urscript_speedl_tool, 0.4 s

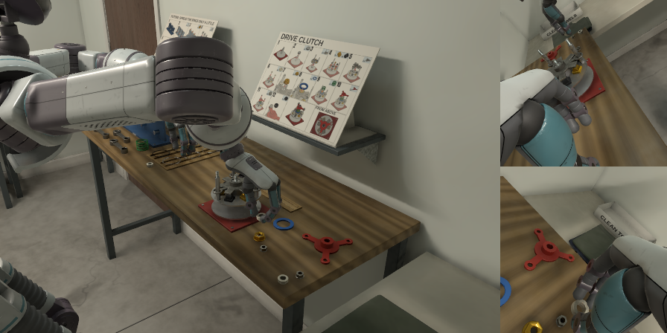R 28 590 971, 1 100 -1, 84 -1 -54, 17, tips 21 38 153, 34 76 154, 9 74 154. L -239 567 1363, -1 100 1, -65 -1 76, 46, tips 21 -24 153, 34 -91 155, 9 -91 154. Base. Camera 702, 0 42 91, 100 0 0

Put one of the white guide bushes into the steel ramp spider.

speedl(in_tool([0.133, -0.093, -0.119, -0.01, 0.01, -0.71]), a=5) # right
rq_move(252) # right
set_thumb([0.000, 0.003, -0.002]) # right
set_index([0.000, -0.003, 0.000]) # right
set_middle([0.000, 0.000, 0.000]) # right
speedl(in_tool([0.000, 0.000, 0.000, 0.00, 0.00, 0.00]), a=5) # left
rq_move(156) # left
set_thumb([0.000, 0.000, 0.000]) # left
set_index([0.000, 0.000, 0.000]) # left
set_middle([0.000, 0.000, 0.000]) # left
set_base([0.000, 0.000, 0.000])
